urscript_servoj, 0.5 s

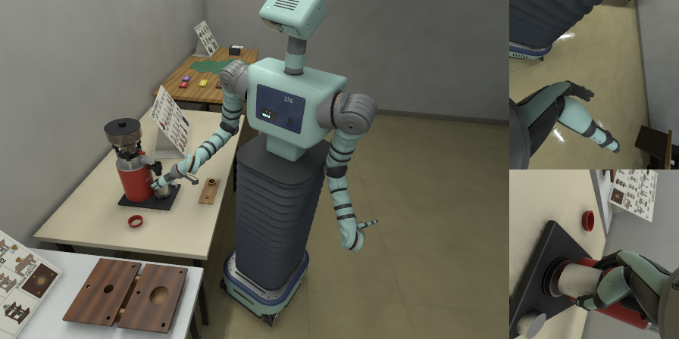R joints -16 18 -8 107 -16 -76 38, 306 -429 805, -12 -70 -71, 99 -17 0, 49, tips 13 8 104, 18 70 105, 4 70 105. L joints -23 -10 37 80 8 -128 -37, -131 396 740, -89 44 7, 30 49 82, 81, tips 13 10 103, 18 -89 104, 3 -90 105. Torso joints 346. Base. Camera 827 415 1633, -66 -43 -62, -59 81 5
servoj([-0.2816, 0.3151, -0.1355, 1.8670, -0.2868, -1.3194, 0.6555]) # right
rq_move(100) # right
set_thumb([0.013, 0.008, 0.104]) # right
set_index([0.018, 0.070, 0.105]) # right
set_middle([0.004, 0.070, 0.105]) # right
servoj([-0.3949, -0.1690, 0.6443, 1.3959, 0.1354, -2.2300, -0.6490]) # left
rq_move(0) # left
set_thumb([0.013, 0.010, 0.103]) # left
set_index([0.018, -0.089, 0.104]) # left
set_middle([0.003, -0.090, 0.105]) # left
set_torso([0.346])
set_base([0.000, 0.000, 0.0000])

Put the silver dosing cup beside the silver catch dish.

servoj([-0.2867, 0.3241, -0.1415, 1.8231, -0.3262, -1.2621, 0.6959]) # right
rq_move(147) # right
set_thumb([0.013, 0.025, 0.102]) # right
set_index([0.018, 0.060, 0.104]) # right
set_middle([0.004, 0.063, 0.104]) # right
